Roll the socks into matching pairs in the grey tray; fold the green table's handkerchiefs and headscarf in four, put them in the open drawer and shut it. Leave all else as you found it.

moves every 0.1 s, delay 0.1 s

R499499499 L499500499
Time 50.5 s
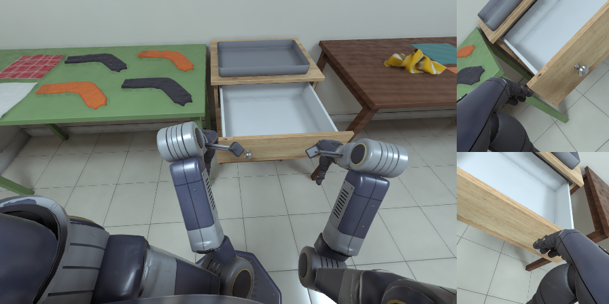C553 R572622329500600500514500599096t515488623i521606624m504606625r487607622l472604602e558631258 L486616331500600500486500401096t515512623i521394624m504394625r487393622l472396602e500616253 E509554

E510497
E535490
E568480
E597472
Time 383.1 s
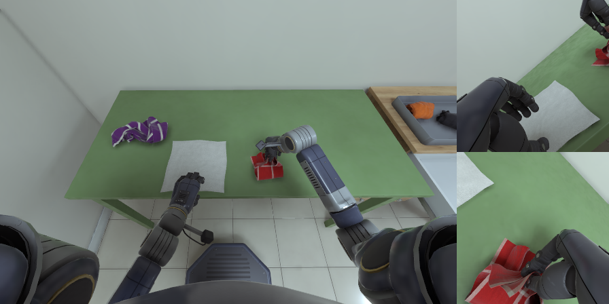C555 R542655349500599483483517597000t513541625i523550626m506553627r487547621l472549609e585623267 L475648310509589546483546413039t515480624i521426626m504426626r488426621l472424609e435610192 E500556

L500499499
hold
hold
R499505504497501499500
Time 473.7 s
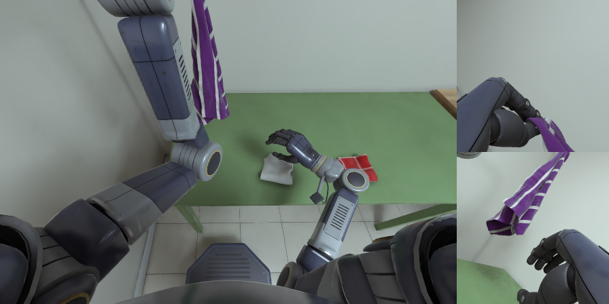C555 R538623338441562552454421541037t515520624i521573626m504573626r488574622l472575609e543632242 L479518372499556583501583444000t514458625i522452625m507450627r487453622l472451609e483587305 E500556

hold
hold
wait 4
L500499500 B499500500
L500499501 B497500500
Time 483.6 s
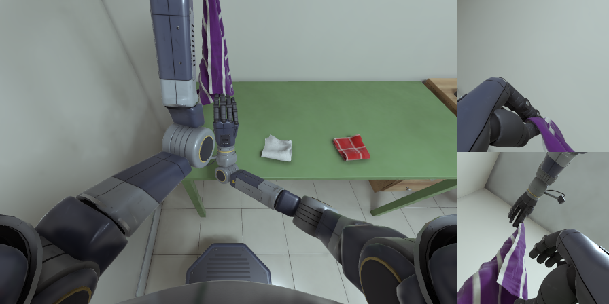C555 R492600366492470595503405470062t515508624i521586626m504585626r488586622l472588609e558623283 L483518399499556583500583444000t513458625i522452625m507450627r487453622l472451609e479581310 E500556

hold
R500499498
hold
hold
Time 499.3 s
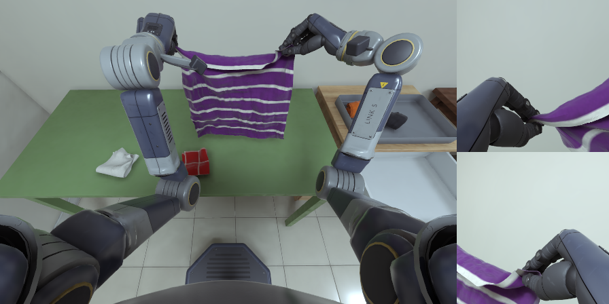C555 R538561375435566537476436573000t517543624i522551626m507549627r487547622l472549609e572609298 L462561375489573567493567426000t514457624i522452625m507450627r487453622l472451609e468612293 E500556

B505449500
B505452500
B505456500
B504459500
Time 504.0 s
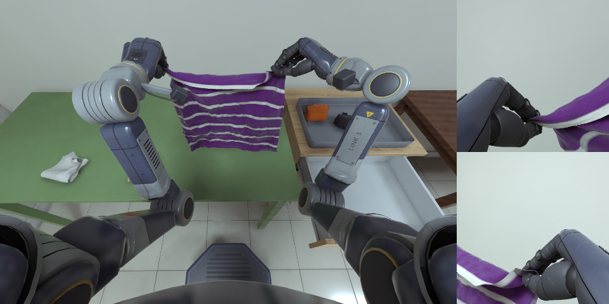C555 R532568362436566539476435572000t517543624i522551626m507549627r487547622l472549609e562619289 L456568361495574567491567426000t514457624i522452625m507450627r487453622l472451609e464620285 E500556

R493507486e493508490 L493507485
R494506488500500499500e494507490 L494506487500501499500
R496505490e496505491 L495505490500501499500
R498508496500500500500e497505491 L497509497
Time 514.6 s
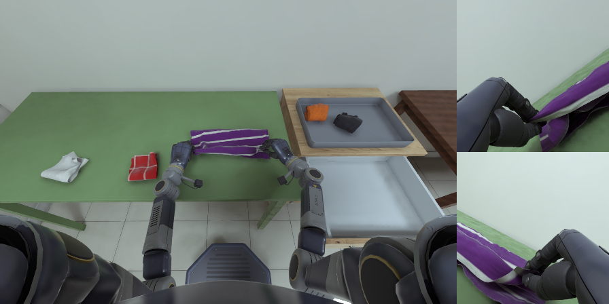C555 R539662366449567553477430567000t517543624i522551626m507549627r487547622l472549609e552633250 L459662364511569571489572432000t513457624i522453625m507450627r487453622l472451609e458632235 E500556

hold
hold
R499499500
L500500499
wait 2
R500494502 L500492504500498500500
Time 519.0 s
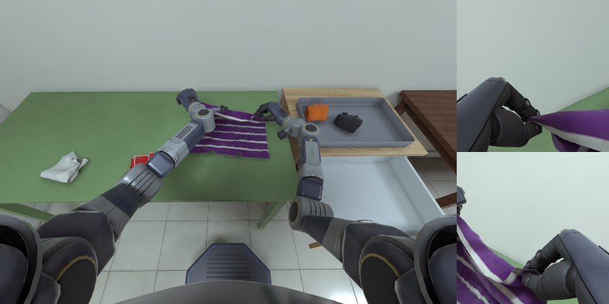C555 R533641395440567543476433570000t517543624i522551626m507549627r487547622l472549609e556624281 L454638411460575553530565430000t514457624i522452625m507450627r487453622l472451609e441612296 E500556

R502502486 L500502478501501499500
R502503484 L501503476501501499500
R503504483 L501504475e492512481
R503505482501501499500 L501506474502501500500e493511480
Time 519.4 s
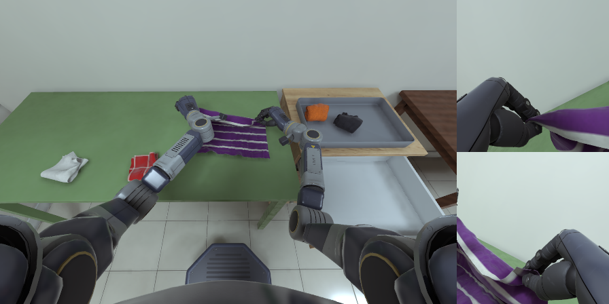C555 R534643389440567543476433570000t517543624i522551626m507549627r487547622l472549609e556627275 L454639401463575555529565430000t514457624i522452625m507450627r487453622l472451609e438619287 E500556

R503507481 L500508474502501499500e495512477
R502509481501501499500 L501509474501501499500
R502510482502501499500 L501510475501501499500
R502510482502501499500 L501512476502501499500
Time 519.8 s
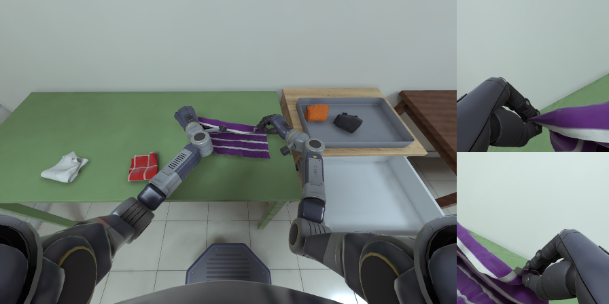C555 R535646381441567545476432570000t517543624i522551626m507549627r487547622l472549609e555630267 L455643390464574557529567431000t514457624i522452625m507450627r487453622l472451609e436625277 E500556

R502512482501502499500 L501513477502501500500
R502513482501502499500 L501515478502501500500
R502513483501502498500 L501516479502501499500
R501513485502502498500 L501516481502501499500
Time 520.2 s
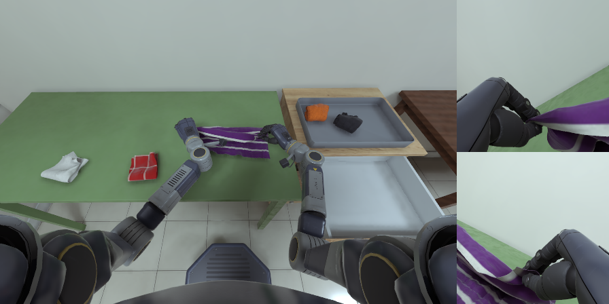C555 R536652374444567548477431569000t517543624i522551626m507549627r487547622l472549609e554632259 L455649380466573560528568433000t514457624i522452625m507450627r487453622l472451609e436629265 E500556

R501513487 L501515483502501499500
R501513489501501499500 L501515486
R501512491502502498500 L500515488501501499500
R500511492501502498500 L500514490502501499500
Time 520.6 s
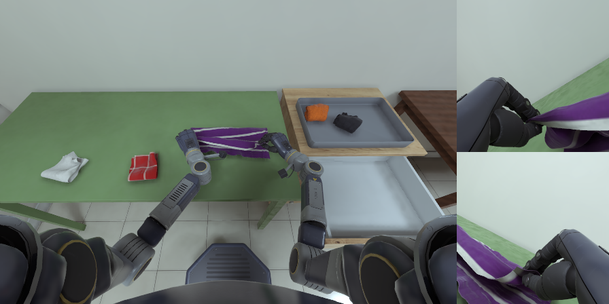C555 R537657369446567551477430567000t517543624i522551626m507549627r487547622l472549609e553633253 L456656373468572562528570434000t514457624i522452625m507450627r487453622l472451609e439632256 E500556

R500508493501502499500 L500512491
R500505496501501499500 L500507494501501500500
hold
L500500499
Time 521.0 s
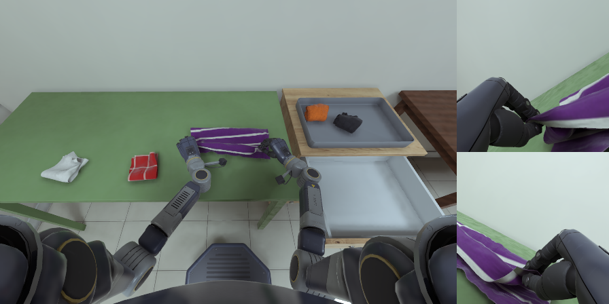C555 R537662366449567554477429567000t517543624i522551626m507549627r487547622l472549609e553633250 L456661370469571564527571435000t514457624i522452625m507450627r487453622l472451609e440632252 E500556

hold
hold
hold
R500498499 L499499499
R499498499
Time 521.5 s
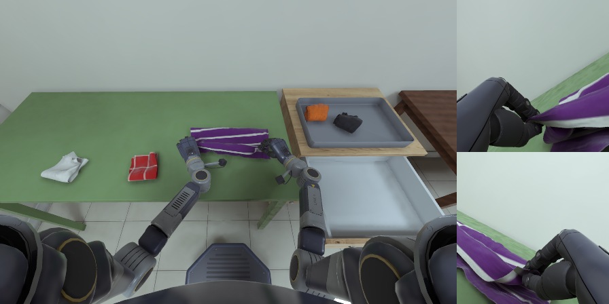C555 R537662366449567554477429567000t517543624i522551626m507549627r487547622l472549609e553633250 L456661370469570564527571435000t514457624i522452625m507450627r487453622l472451609e440632252 E500556

hold
hold
R500499499
hold
R500499497 L499500496
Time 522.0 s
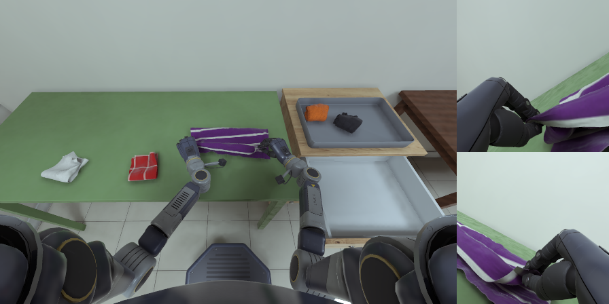C555 R537661366449567554477429567000t517543624i522551626m507549627r487547622l472549609e553633250 L456661370469570564527571435000t514457624i522452625m507450627r487453622l472451609e440632251 E500556

R501500495500501499500 L499500491500501499500
R501500494 L499500489500502499500
R500500493501501499500 L498500488501503499500
R500502494501502498500 L499502490501504499500
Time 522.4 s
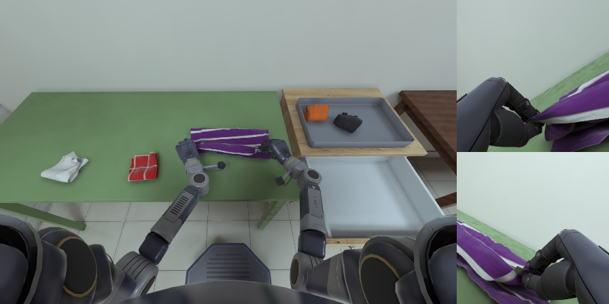C555 R538661364450568554477429567000t517543624i522551626m507549627r487547622l472549609e553633248 L456661367471571565526571434000t514457624i522452625m507450627r487453622l472451609e443633247 E500556

R500505497501502498500 L499506493500504499500
R500507498501502498500 L499508496501503499500
R500509498500502498500 L500510497501503499500
R500507499 L499508498500502500500
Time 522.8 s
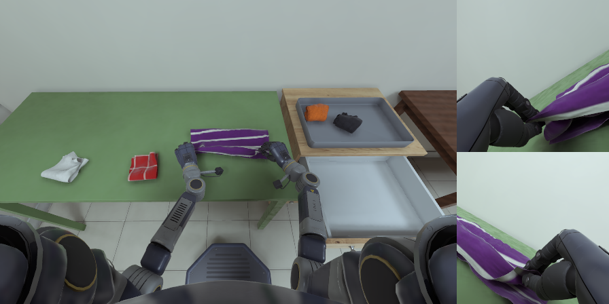C555 R538664363454569557477429567000t517543624i523551626m507549627r487547622l472549609e553633246 L456664364476571567524571434000t514457624i522452625m507450627r487453622l472451609e447633240 E500556

hold
L500500499
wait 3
R500498500i496479490m498488493 L499498500t506467483i497517492
R500497501t501521489i497488494m498494495r500505500l499504501 L499497501t504478489i498509496m498506495r500495501l499495500
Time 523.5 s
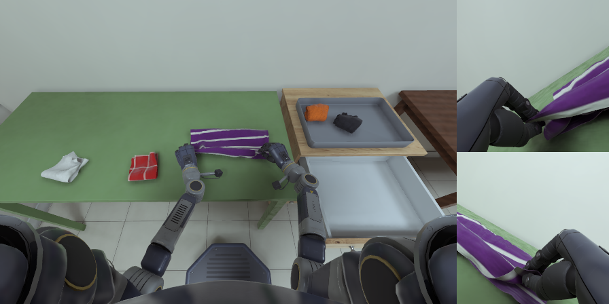C555 R538665363455569557477430567000t517543624i523551626m507549627r487547622l472549609e553633246 L456666364477571567523571433000t514457624i522452625m507450627r487453622l472451609e448633239 E500556

R499497501t499501498i498503499m498508499r500512500l499510501 L499497501t502499497i499494500m498494499r500490500l499488501
R499497501t499486501i499513500m498515499r500519500l500517500 L499497501t502514500i500484501m498484501r499479502l500482500
R499497501t499481501i500515499l500514500 L499497502t502518501i500483500m499486500r500485500
R499497502t499482501i500513499m499512499l501507499 L499497502t502519501i499483499m499486498r500490499l501494499
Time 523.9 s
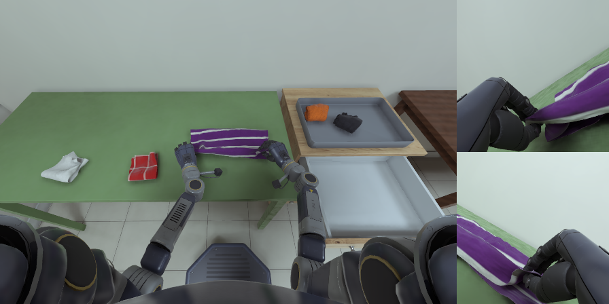C555 R538664364455569557477430567000t515541623i521557626m505556626r487558622l471559610e553633246 L456665365477571567523571433000t513459623i521447625m505444626r487443622l471440610e448633240 E500556

R499497502t500493501i500505500m500506500r500503500l501505499 L499498501t501507501i500492500m499495499l501496500
Rt500499500m500503500 L499498500i500498500
R502498497 L497498497t500498500
R504498494i500499500 L496498493m500501500
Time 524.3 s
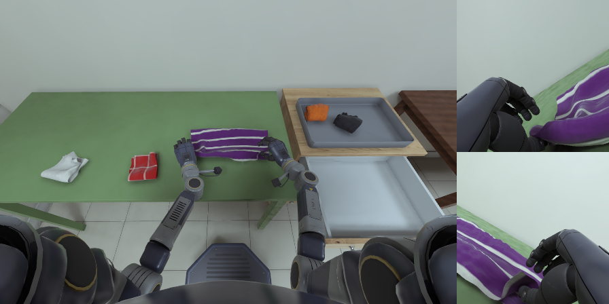C555 R537664365455569557477430567027t515526625i521568626m504567625r487567622l472568609e553633247 L455664366477571567523571433028t515475625i521432625m504432626r487433621l472431610e447633241 E500556

R506498491 L496499489
R508499489 L495499487e518498483
R509499488 L493498486
R509498487 L493496486
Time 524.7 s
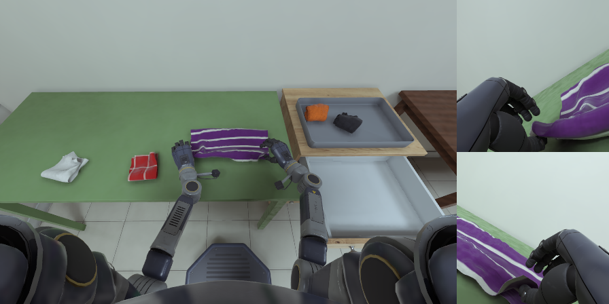C555 R540663362455569557477430567026t515527624i521567626m504567625r487567622l472569609e552633244 L453664362477571567523571433026t515474624i521433625m504433626r487433621l473431610e453632235 E500556

R509494486 L494495486
R509490487 L494492486
R507485490 L494485488
R505481493 L496481491
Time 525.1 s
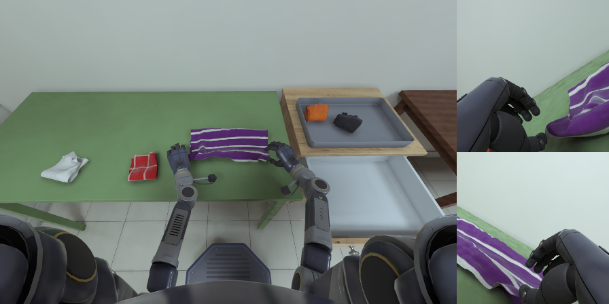C555 R544661356455569557477430567026t515527624i521567626m504567625r487567622l472569609e552633240 L450661356477571567523571433026t515474624i521433625m504433626r487433621l473431610e460630227 E500556

R502487495 L497487495
hold
hold
hold
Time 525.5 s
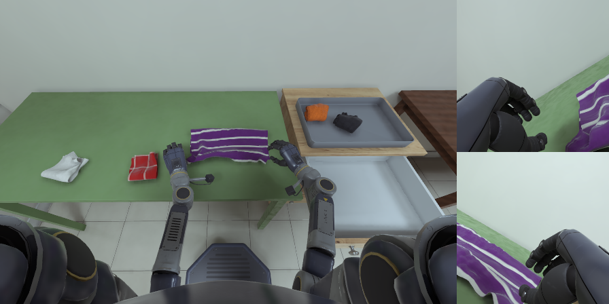C555 R545656355455569557477430567026t515527624i521567626m504567625r487567622l472569609e551633238 L449656354477571567523571433026t515474624i521433625m504433626r487433621l473431610e464629225 E500556

L500499499
B501500500
B509500500
B522500501
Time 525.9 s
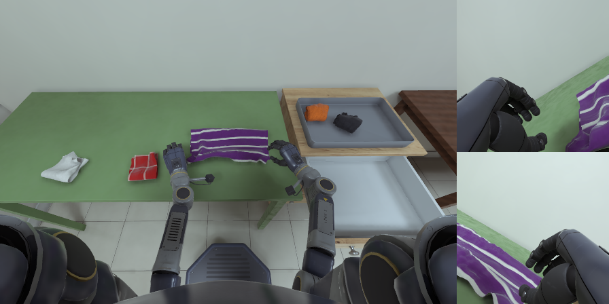C555 R545656355455569557477430567026t515527624i521567626m504567625r487567622l472569609e551633238 L449656354477571567523571433026t515474624i521433625m504433626r487433621l473431610e464629224 E500556

B533501502
B536501502
R500502504500500500500 B530500501
B516500501
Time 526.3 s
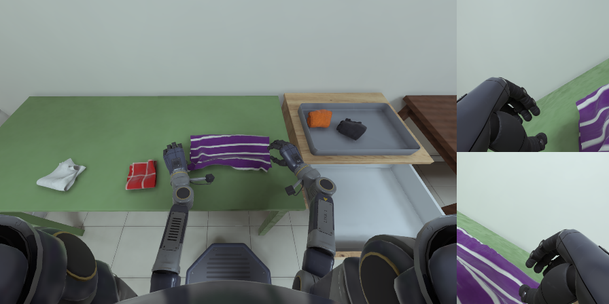C555 R545656355455569557477430567026t515527624i521567626m504567625r487567622l472569609e551633238 L449656354477571567523571433026t515474624i521433625m504433626r487433621l473431610e464629224 E500556

hold
hold
hold
R499501502
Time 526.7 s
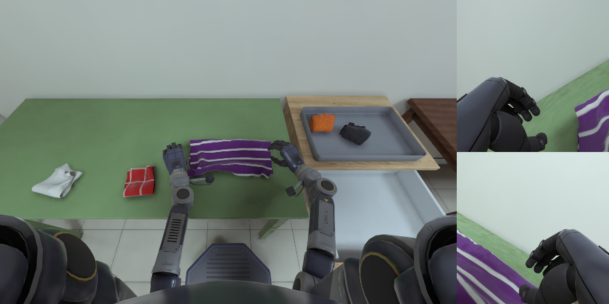C555 R546655354455568557477429567026t515527624i521567626m504567625r487567622l472569609e551633237 L449656353477570567523571433026t515474624i521433625m504433626r487433621l473431610e464628224 E500556

hold
hold
hold
hold
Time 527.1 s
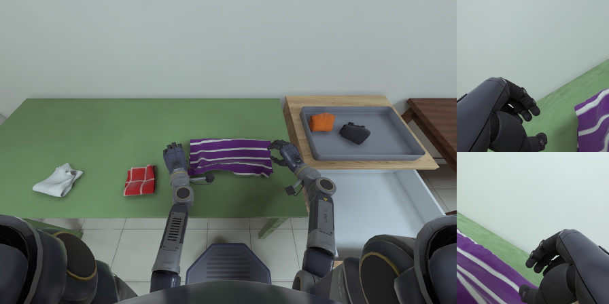C555 R546656355455569557477429567026t515527624i521567626m504567625r487567622l472569609e551633238 L449656354477571567523571433026t515474624i521433625m504433626r487433621l473431610e464629224 E500556

hold
R499498498499498498500t500498500i500502500m500502500r500503500l500502500 L500498498499504500500t500502500i500498501m500498500r500497500l500497500
R499497498498496497500t500492500i500508500m500508500r500509500l500508500 L500497498497507501500t500507500i500493501m500493500r500492500l500493500
R499496498498494496500l500508500 L500497497496509501500i500493500
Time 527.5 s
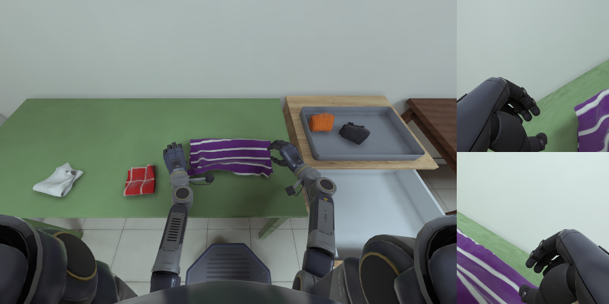C555 R545655355455569556475430567026t515526624i521567626m504568625r487567622l472570609e551633238 L449656354478571567521570432026t515474624i521433625m504433626r487432621l473430610e465628224 E500556

R499496497498494496500 L500496496496510501500
R499496496498494496500 L501495496496511501500
R499496495497493495500 L501494496496512501500e541487518
R499496496497492494500 L501495496495513501500
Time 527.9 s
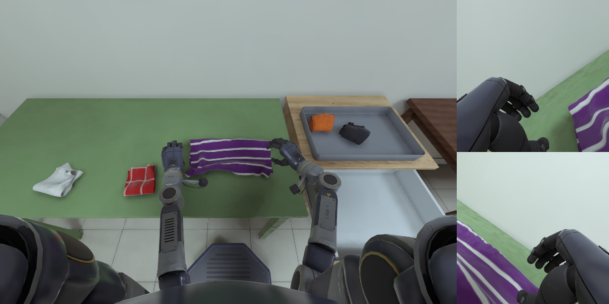C555 R545654353455574550465434566041t515519624i521575626m504575625r487576622l472577609e552633241 L450655352487575565509566425039t515480624i521426625m504426626r487425621l473424610e480624226 E500556

R498496496497492494500 L500496496495513501500
R498496495497492495500 L500497496494514501500
R498496495497492494500 L500497495494514501500
R497496496497491494500 L501496495494515501500
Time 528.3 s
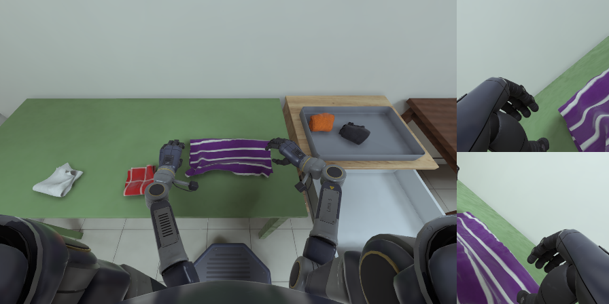C555 R545653351456580541452441564041t515519624i521575626m504575625r487576622l472577609e552633246 L451653351498580560492559420040t515480624i521426625m504426626r487425621l473424610e483624231 E500556

R497497495496490494500 L502497495494515502500
R497497495496491493500 L502497495494516502500
R497497495497491493500 L502497495494516501500
R497498495497490493500 L501498495493516501500
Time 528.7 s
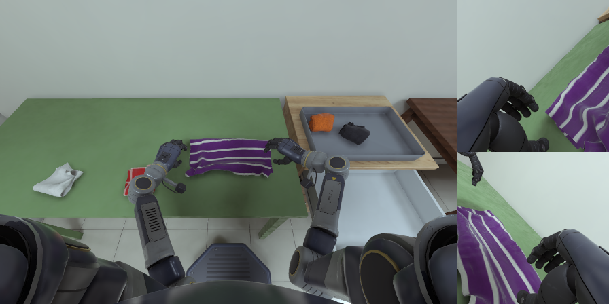C555 R544652349459586530437450559041t515519624i521575626m504575625r487576622l472577609e553633252 L452652348509586551471551419040t515480624i521426625m504426626r487425621l473424610e472629234 E500556

R497498495497490493500 L502499495493517502500
R496499495498490493500 L502499495494517503500
R496500494499490493500 L503499495495516504500
R496500493500491492500 L503499494497516505500
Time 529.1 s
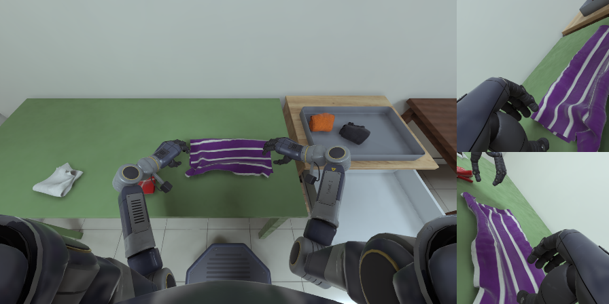C555 R543652347465591521424459550041t515519624i521575626m504575625r487576622l472577609e554632257 L454652346517591538449541424040t515480624i521426625m504426626r487425621l473424610e456633239 E500556

R496500493501491492500 L504499493498516507500
R495500493501490492500 L505500493498516507500
R495500493501490492500 L505501493498516507500e469498510
R494501493502490492500 L504502493498516507500e470496511
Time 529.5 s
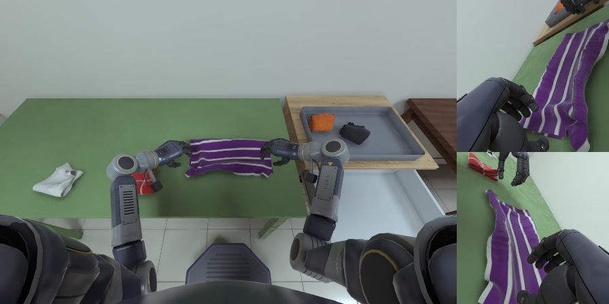C555 R541652344474595517413469538041t515519624i521575626m504575625r487576622l472577609e555632260 L455652343516594530428532438040t515480624i521426625m504426626r487425621l473424610e443633243 E500556

R494503492502491492500 L504503493498516507500
R495504492501491492500 L505502494498515507500
R496504493501491493500 L504503494498515507500
R496503495501491493500 L505503494498515507500
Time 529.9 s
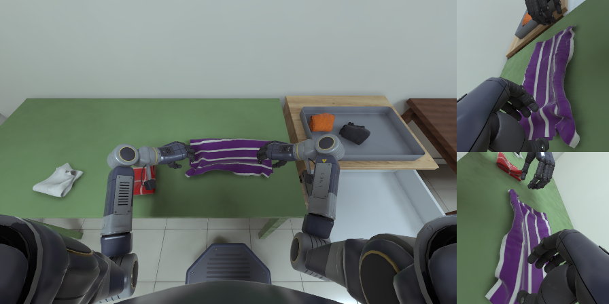C555 R539654340484597516405480524041t515519624i521575626m504575625r487576622l472577609e555632260 L457653340512597523412521457040t515480624i521426625m504426626r487425621l473424610e432631248 E500556

R496504495501492493500 L504504495498514506500
R496504495501492494500 L503505495498513506500
R497505496501492494500 L503505496499513506500
R498505497501493494500 L503504497499512505500
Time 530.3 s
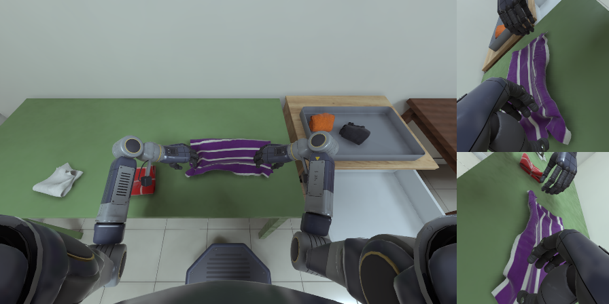C555 R538656338492598516401490511041t515519624i521575626m504575625r487576622l472577609e555632261 L459655338506598517403510477040t515480624i521426625m504426626r487425621l473424610e424628254 E500556

R499505498501494494500 L502505497498511505500
R499507498501495495500 L501506498499510505500
R499509498500496497500 L501507499499509504500
R500513499 L501513499499506502500
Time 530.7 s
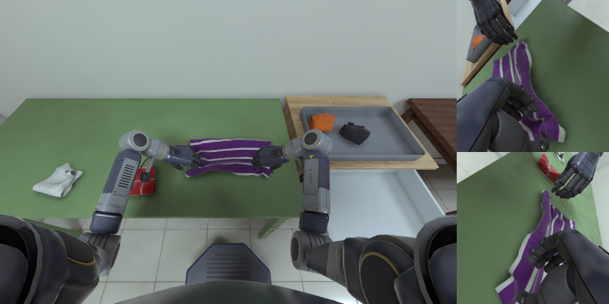C555 R537658338499598518400499501041t515519624i521575626m504575625r487576622l472577609e555632261 L459658337501599515400502494040t515480624i521426625m504426626r487425621l473424610e419626259 E500556

R501516500 L500519499
R501511499501500500500 L501513498
L500504499
L500500499
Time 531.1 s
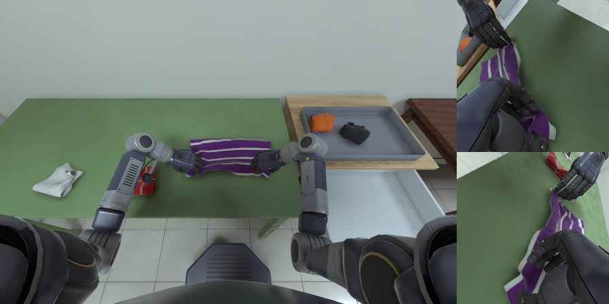C555 R537664338500598517400500499041t515519624i521575626m504575625r487576622l472577609e555632260 L460664337500599514400500500040t515480624i521426625m504426626r487425621l473424610e420626260 E500556

hold
hold
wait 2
R500500499 L501499500
hold
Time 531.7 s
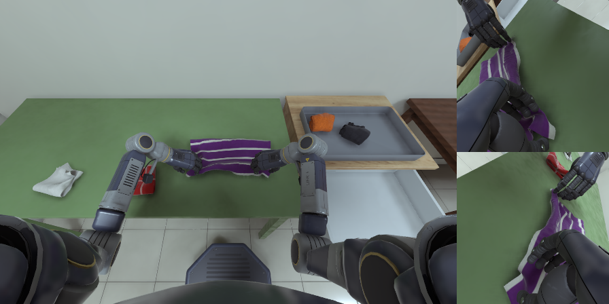C555 R537664338500598518400500499041t515519624i521575626m504575625r487576622l472577609e555632260 L460665337500599514400500499040t515480624i521426625m504426626r487425621l473424610e420626260 E500556

hold
hold
R499501500498500500500 L499502500
R498502500495500500500 L498506502
R498505500494500500500 L498508502500500499500
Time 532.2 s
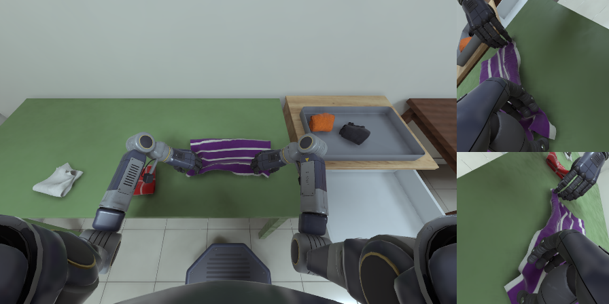C555 R537665338500599517400500499041t515519624i521575626m504575625r487576622l472577609e555632261 L459665338500599514400500499040t515480624i521426625m504426626r487425621l473424610e420626260 E500556

R499508500494500500500 L499509501
R499510500495500500500 L500508500
R500511500 L500507499
R500507499 L500504499
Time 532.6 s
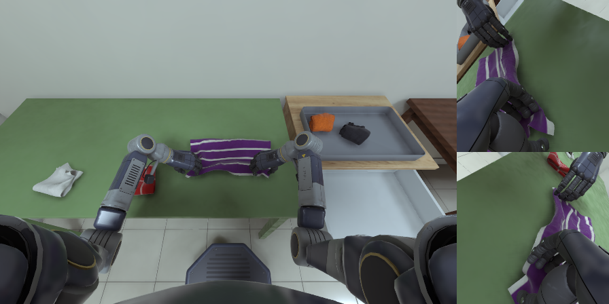C555 R536668338500600508400500499041t515519624i521575626m504575625r487576622l472577609e555631264 L459669338501599514400501499040t515480624i521426625m504426626r487425621l473424610e420626260 E500556

hold
L500501499500500500500
hold
Rt500504500i500496500m500496500r500495500l500495500 Lt500496500i500503500m500505500r500504500l500502500
Rt500505500i500495500m500495500r500494500l500494500 Lt500495500i500504500r500505500l500503500
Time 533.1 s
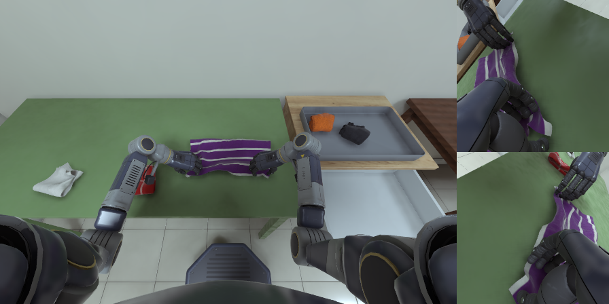C555 R536670338500600507400500499041t515519624i521575625m504575625r487576622l472577609e555631265 L459670339502599514400502499040t515480624i521426625m504426626r487425621l473424610e420626260 E500556

Rm500495500r500494500l500494500 Lt500495500m500506500
Rt500504500i500494500m500495500r500494500l500495500 Lt500495500i500504500m500506500r500505500l500503500
R502502499t500503500i500494500m500495500r500494500l500495500 Lt500496500i500504500m500506500r500505500l500504500
Rt500503500i500494500m500495500r500494500l500495500 Lt500496500i500504500m500506500r500505500
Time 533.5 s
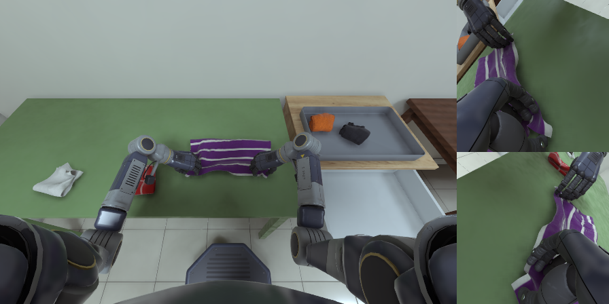C555 R536670338499600507400499499032t515524624i521572626m504569625r487569622l472571609e556631265 L459670339502599514400502499030t515476624i521429625m504433626r487430621l472427610e420626260 E500556

Rt500503500i500493499m500495500r500494500l500495500 Lt500496500i500504500m500506500r500505500l500505499
Rt500504500i500492499m500495500r500494500l500495500 Lt500495500i500504500m500506500r500505500l500505499
Rt500504500m500495500r500494500l500495500 Lt500495500i500504500m500506500r500505500l500505500
Rt500504500i501494500m500495500r500494500l500495500 Lt500495500i500505500m500506500r500505500l500505500
